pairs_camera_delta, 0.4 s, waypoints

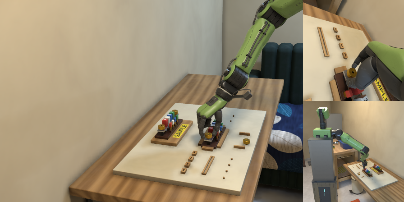R 204 118 1406, -1 92 39, -92 14 -36, 17, tips 14 24 124, 15 69 126, 7 44 67, -10 42 59. Base. Camera 1491, -5 -94 -34

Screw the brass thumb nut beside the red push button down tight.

position x=+1 y=-1 z=-1 rotation rx=+4.4 ry=-15.9 rz=-2.2 thumb thumb_x=+1 thumb_y=+0 thumb_z=+0 middle middle_x=+0 middle_y=+0 middle_z=+6 ring ring_x=+0 ring_y=-2 ring_z=+6 | base forward=+0 left=+0 turn_left=+0.0
